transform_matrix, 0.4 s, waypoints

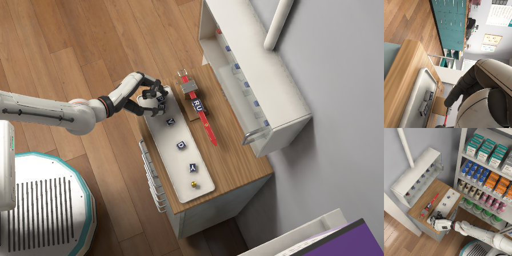R 693 142 58, 83 -20 -52, 26 97 3, 23, tips 21 36 177, 22 98 178, 9 61 105, -14 57 94, -30 55 84. Base. Camera 652 -423 1361, 9 33 -94, 99 -16 4
matrix: -0.495 0.259 0.829 0.693 0.162 0.965 -0.205 0.142 -0.854 0.033 -0.520 0.058; gripper: 0.023; thumb: 0.021 0.036 0.177; index: 0.022 0.098 0.178; middle: 0.009 0.061 0.105; ring: -0.014 0.057 0.094; little: -0.030 0.055 0.084
base: 0.000 0.000 0.000

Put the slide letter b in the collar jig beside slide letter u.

matrix: -0.369 0.654 0.660 0.693 0.353 0.756 -0.551 0.146 -0.860 0.030 -0.510 0.060; gripper: 0.024; index: 0.021 0.097 0.178; middle: 0.009 0.062 0.106; ring: -0.014 0.057 0.093; little: -0.030 0.056 0.084
